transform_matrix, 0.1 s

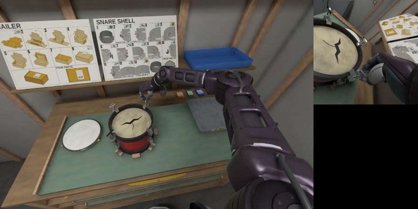R 614 -169 228, 11 0 -99, 52 85 5, 4, tips 13 31 105, 20 47 105, 5 47 106, -9 36 47, -18 35 43. Base. Head -22 46. Camera 127 -33 704, 64 -26 -72, -37 -93 0
matrix: -0.849 0.517 0.112 0.614 0.520 0.854 -0.005 -0.169 -0.098 0.054 -0.994 0.228; gripper: 0.004; thumb: 0.013 0.031 0.105; index: 0.020 0.047 0.105; middle: 0.005 0.047 0.106; ring: -0.009 0.036 0.047; little: -0.018 0.035 0.043
base: 0.000 0.000 0.000
head: -0.384 0.801

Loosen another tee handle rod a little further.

matrix: -0.848 0.518 0.112 0.613 0.520 0.854 -0.006 -0.169 -0.099 0.053 -0.994 0.226; gripper: 0.000; thumb: 0.013 0.036 0.103; index: 0.020 0.045 0.104; middle: 0.005 0.045 0.104; ring: -0.009 0.036 0.046; little: -0.018 0.035 0.042
head: -0.382 0.800
